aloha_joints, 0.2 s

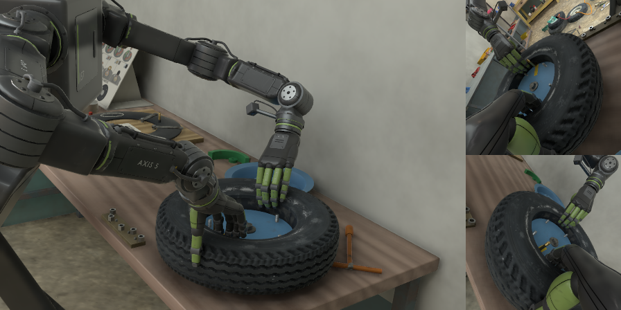R joints 79 73 -107 119 86 -31 -24, 383 -227 80, 4 -1 -100, 44 90 1, 78, tips 16 -2 126, 21 91 126, 4 92 126, -12 93 122, -27 98 106. L joints 70 21 -81 68 106 -69 -80, 507 23 86, 11 -3 -99, 44 90 2, 77, tips 15 0 125, 21 -92 126, 4 -93 125, -13 -94 122, -27 -90 109. Torso joints 462. Base. Camera 410 -1165 607, 0 94 -34, 100 2 7
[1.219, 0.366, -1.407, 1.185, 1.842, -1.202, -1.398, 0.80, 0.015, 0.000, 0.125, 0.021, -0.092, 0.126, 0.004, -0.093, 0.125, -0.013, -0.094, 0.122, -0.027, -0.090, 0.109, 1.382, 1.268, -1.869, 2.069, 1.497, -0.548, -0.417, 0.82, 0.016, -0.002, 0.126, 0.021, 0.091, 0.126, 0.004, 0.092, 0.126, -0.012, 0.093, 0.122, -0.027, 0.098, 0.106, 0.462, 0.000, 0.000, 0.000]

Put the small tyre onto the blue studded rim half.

[1.218, 0.370, -1.403, 1.194, 1.844, -1.197, -1.391, 0.65, 0.018, -0.050, 0.117, 0.021, -0.067, 0.125, 0.004, -0.080, 0.124, -0.013, -0.088, 0.122, -0.027, -0.090, 0.109, 1.381, 1.270, -1.869, 2.070, 1.499, -0.546, -0.423, 0.66, 0.016, 0.043, 0.122, 0.021, 0.069, 0.126, 0.004, 0.082, 0.125, -0.012, 0.086, 0.122, -0.027, 0.098, 0.106, 0.462, 0.000, 0.000, 0.000]
